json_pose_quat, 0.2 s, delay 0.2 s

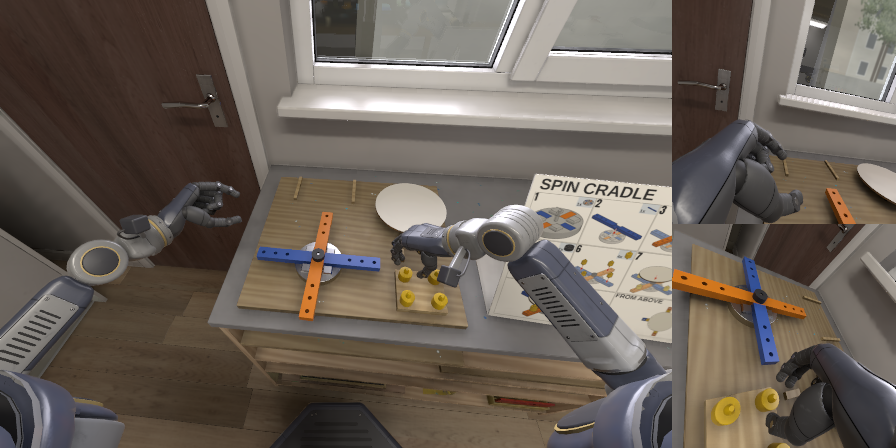R 424 -165 89, 0 -1 -100, 71 71 0, 40, tips 15 20 124, 23 74 126, 6 74 125, -10 40 66, -21 39 60. L 501 217 199, 36 -77 -53, -92 -19 -36, 27, tips 15 -18 124, 15 -76 126, 6 -44 74, -10 -40 66, -22 -40 59. Base. Head 0 50. Camera 110 1 604, 65 0 -76, 0 -100 0
{"right": {"position": [0.424, -0.165, 0.089], "rotation": [0.001, 0.383, 0.924, -0.003], "gripper": 0.040, "thumb": [0.015, 0.020, 0.124], "index": [0.023, 0.074, 0.126], "middle": [0.006, 0.074, 0.125], "ring": [-0.010, 0.040, 0.066], "little": [-0.021, 0.039, 0.060]}, "left": {"position": [0.501, 0.217, 0.199], "rotation": [0.166, 0.619, -0.616, 0.458], "gripper": 0.027, "thumb": [0.015, -0.018, 0.124], "index": [0.015, -0.076, 0.126], "middle": [0.006, -0.044, 0.074], "ring": [-0.010, -0.040, 0.066], "little": [-0.022, -0.040, 0.059]}, "base": [0.000, 0.000, 0.000], "head": [0.003, 0.866]}

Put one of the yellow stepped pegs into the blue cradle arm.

{"right": {"position": [0.425, -0.164, 0.057], "rotation": [0.000, 0.383, 0.924, -0.003], "gripper": 0.039, "middle": [0.006, 0.075, 0.126]}, "left": {"index": [0.015, -0.077, 0.125], "little": [-0.021, -0.040, 0.059]}}
